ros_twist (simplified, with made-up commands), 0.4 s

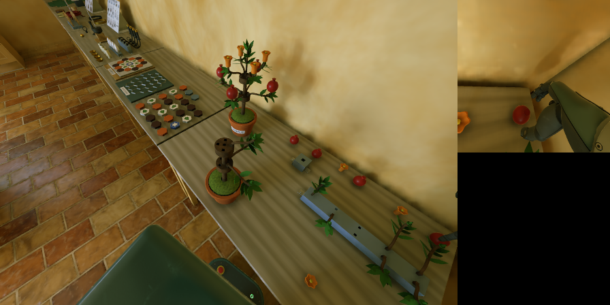R 634 -532 893, 0 0 -100, 61 -79 0, 66, tips 15 6 125, 24 87 125, 7 88 126, -10 40 66, -22 39 59. Base. Camera 116 36 1513, 50 34 -79, 56 -83 0

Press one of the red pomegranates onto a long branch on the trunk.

twist: {linear: {x: 0.006, y: 0.003, z: -0.061}, angular: {x: 0.00, y: 0.00, z: 0.00}}
gripper: {position: 0.066}
thumb: {thumb_x: 0.000, thumb_y: 0.000, thumb_z: 0.000}
index: {index_x: 0.000, index_y: 0.000, index_z: 0.000}
middle: {middle_x: 0.000, middle_y: 0.000, middle_z: 0.000}
ring: {ring_x: 0.000, ring_y: 0.000, ring_z: 0.000}
little: {little_x: 0.000, little_y: 0.000, little_z: 0.000}
cmd_vel: {linear: {x: 0.000, y: 0.000}, angular: {z: 0.000}}
